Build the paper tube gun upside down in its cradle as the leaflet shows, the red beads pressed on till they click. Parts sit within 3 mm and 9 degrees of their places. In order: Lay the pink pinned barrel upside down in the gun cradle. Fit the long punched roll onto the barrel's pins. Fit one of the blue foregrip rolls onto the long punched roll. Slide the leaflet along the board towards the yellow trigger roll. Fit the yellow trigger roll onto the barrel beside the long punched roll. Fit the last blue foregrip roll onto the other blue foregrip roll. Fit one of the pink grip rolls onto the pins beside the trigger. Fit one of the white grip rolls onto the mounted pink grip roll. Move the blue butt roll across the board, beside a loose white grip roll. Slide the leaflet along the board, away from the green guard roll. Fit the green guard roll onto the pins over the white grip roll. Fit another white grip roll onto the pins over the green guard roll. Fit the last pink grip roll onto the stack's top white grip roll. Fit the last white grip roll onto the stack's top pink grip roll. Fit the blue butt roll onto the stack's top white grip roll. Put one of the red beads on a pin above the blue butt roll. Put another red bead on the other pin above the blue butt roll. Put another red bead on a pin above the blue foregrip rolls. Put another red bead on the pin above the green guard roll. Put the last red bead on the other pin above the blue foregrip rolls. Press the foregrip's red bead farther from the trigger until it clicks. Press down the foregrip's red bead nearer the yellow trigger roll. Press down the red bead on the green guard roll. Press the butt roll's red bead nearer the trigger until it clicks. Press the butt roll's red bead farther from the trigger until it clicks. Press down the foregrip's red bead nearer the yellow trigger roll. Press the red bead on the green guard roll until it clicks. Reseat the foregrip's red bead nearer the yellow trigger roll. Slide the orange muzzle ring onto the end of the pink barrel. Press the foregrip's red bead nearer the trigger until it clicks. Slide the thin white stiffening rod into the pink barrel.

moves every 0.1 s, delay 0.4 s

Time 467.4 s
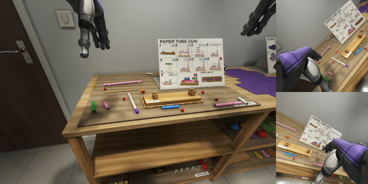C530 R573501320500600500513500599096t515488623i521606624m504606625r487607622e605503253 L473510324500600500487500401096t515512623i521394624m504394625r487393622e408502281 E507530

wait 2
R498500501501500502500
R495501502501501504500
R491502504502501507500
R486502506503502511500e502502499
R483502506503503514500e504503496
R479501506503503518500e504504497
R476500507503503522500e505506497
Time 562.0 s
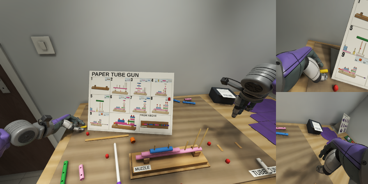C530 R609580342500600500579500561027t515526624i524568625m506568625r490540566e612524255 L427608347569569522536495407013t515473624i515432626m506456574r490460566e377553246 E507530

Lt500495500i501506500
hold
Lt500496498i501505498
Lt500491496i501509496m500500497r500500498
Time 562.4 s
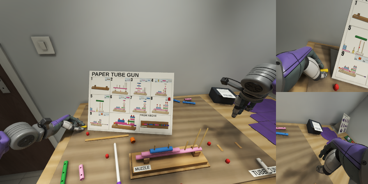C530 R609580342500600500579500561027t515526624i524568625m506568625r490540566e612524255 L427608347568569525536499407004t515467625i515438626m506456574r490460566e377553245 E507530

Lt500493497i501507497r500500497
Lt500494498i500505498m500500497r500500497
Lm500500497r500500497
Lt500495499m500500497r500500497
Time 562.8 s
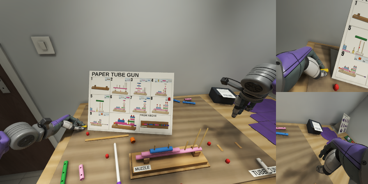C530 R609580342500600500579500561027t515526624i524568625m506568625r490540566e612524255 L427608347568569525536499407001t516465625i516441626m506456574r490460566e377553245 E507530

L501499500i501504499m500500497r500499498
L501497500
L500494500
L500492500
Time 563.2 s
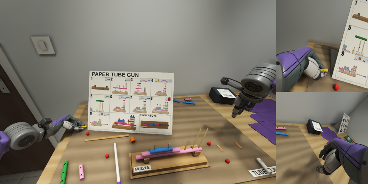C530 R609580342500600500579500561027t515526624i524568625m506568625r490540566e612524255 L427608347568569525536499407000t515465624i516442625m506456570r490460562e377553245 E507530

L500491500
L500489500
L499484499500501501500
L497478498499502502500
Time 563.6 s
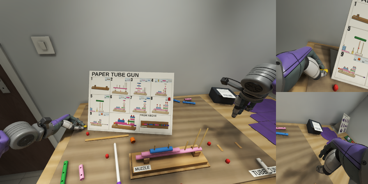C530 R609580342500600500579500561027t515526624i524568625m506568625r490540566e612524255 L427607347568569525536499407000t515463624i516443625m506456567r490459560e377552245 E507530

L497476496498505507500
L498477494496510512500
L498480493496514515500
L499483493496515516500
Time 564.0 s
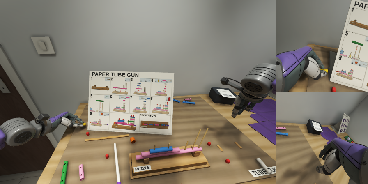C530 R609580342500600500579500561027t515526624i524568625m506568625r490540566e612524255 L427602347568569525535499406000t515463624i516443625m506456567r490459560e376549245 E507530

L499487493497515518500
L500489493498515518500
L501490493499515517500t502496499i500503499m500500501
L501491493500514517500
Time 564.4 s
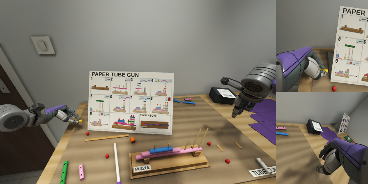C530 R609580342500600500579500561027t515526624i524568625m506568625r490540566e612524255 L425593344559579514524500403000t515463624i516443625m506456567r490459560e375542245 E507530

L501491493501514518500
L501491493501515518500
L501491493502514516500
L501493493503512515500t498500500i500502500
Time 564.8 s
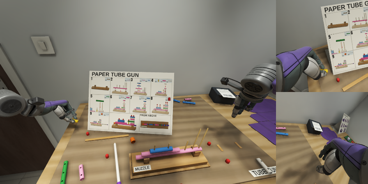C530 R609580342500600500579500561027t515526624i524568625m506568625r490540566e612524255 L424589341539592501503500400000t515463624i516443625m506456568r490459560e376544247 E507530

L500495494503510512500t498503501i499497501m500500506r500501506
L500496496502507508500t498499501i500501501
Lt499498501i500502501
Lt500496500i501504500
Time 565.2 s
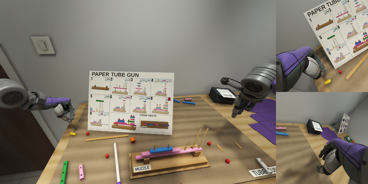C530 R609580342500600500579500561027t515526624i524568625m506568625r490540566e612524255 L424585338515599497482500402000t517460623i516445624m506456568r490459560e377545249 E507530

hold
L499501500500500499500t501496499i501504499
L497504499500500493500t501501499i500500499
L493508499500500487500t500508500i499493500
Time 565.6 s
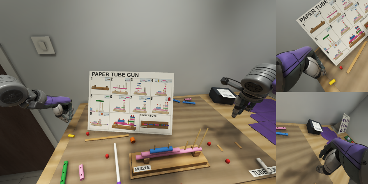C530 R609580342500600500579500561027t515526624i524568625m506568625r490540566e612524255 L423584336502600500472500404000t515460624i516445626m506456574r490460566e377544249 E507530

L489511498500499481500t500512500i498488500
L488514498499499477500t500511500
L487515498500499475500t500506500
L486516499500498475500
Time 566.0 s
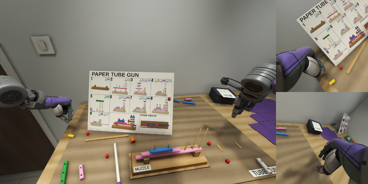C530 R609580342500600500579500561027t515526624i524568625m506568625r490540566e612524255 L423584336506600500472501404000t515459624i517447626m506456574r490460566e376543248 E507530

L485516499500498475500
L487516499500499476500
L491514499501499481500
L495512499501499487500
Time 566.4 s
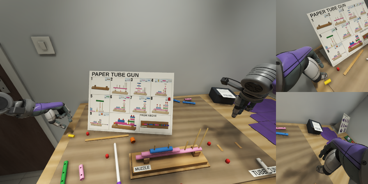C530 R609580342500600500579500561027t515526624i524568625m506568625r490540566e612524255 L420589335535594499474509404010t515471624i515436626m506456574r490460566e374535243 E507530

L498510500500500490500
L497512500500500491500e502523500
L497516499500500494500e503529496
L497519498
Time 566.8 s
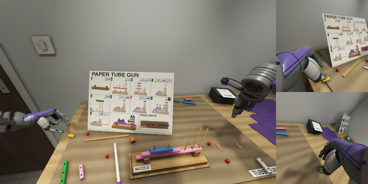C530 R609580342500600500579500561027t515526624i524568625m506568625r490540566e612524255 L415595335562578501481516403011t515472624i515435626m506456574r490460566e374538243 E507530

L499511499
hold
hold
hold
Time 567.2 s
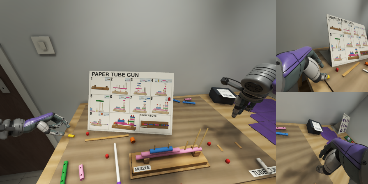C530 R609580342500600500579500561027t515526624i524568625m506568625r490540566e612524255 L414600335571570501483519403011t515472624i515435626m506456574r490460566e375546243 E507530

L500501500
L501502501
L502504500500500499500
L503504500e501509498
L503504500e501509497
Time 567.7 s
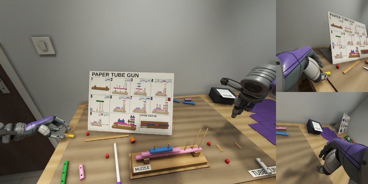C530 R609581342500600500579500561027t515526624i524568625m506568625r490540566e612524255 L414604334572570501483519403011t515472624i515435626m506456574r490460566e376550243 E507530

L503504500501500500500e501508498
L502504500e502508498
L502504500e502508498
L501504500e502508499
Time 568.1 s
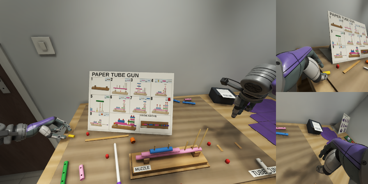C530 R609580342500600500579500561027t515526624i524568625m506568625r490540566e612524255 L415604334572569501484519403011t515472624i515435626m506456574r490460566e376552242 E507530

L501504500e502508499
L501504501e502507499
L502504501e502507500
L501503501e502507499
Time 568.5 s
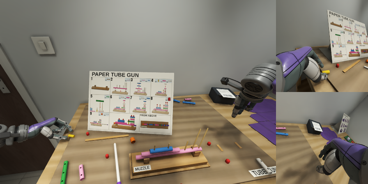C530 R609580342500600500579500561027t515526624i524568625m506568625r490540566e612524255 L416606335572569502483520403011t515472624i515435626m506456574r490460566e377555242 E507530

L501502500e502507499
L500502500e502507499
L500502500e502506499
Le501504499
